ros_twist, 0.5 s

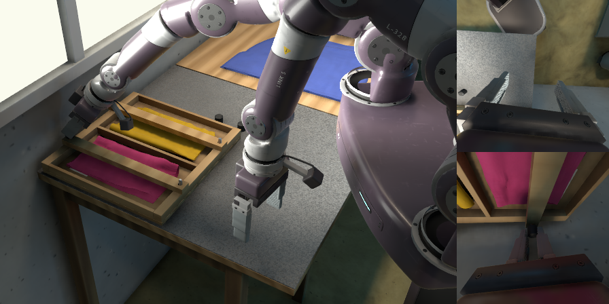R 682 -408 79, 58 -20 -79, 32 95 0, 21. L 296 -29 143, 0 0 -100, 68 74 0, 94. Base. Camera 435 644 849, -9 -77 -63, -99 10 2

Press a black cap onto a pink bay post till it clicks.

right_twist: {linear: {x: 0.000, y: 0.000, z: -0.024}, angular: {x: 0.00, y: 0.00, z: 0.00}}
right_gripper: {position: 0.000}
left_twist: {linear: {x: -0.001, y: 0.000, z: 0.000}, angular: {x: 0.00, y: 0.00, z: 0.00}}
left_gripper: {position: 0.094}
cmd_vel: {linear: {x: 0.000, y: 0.000}, angular: {z: 0.000}}
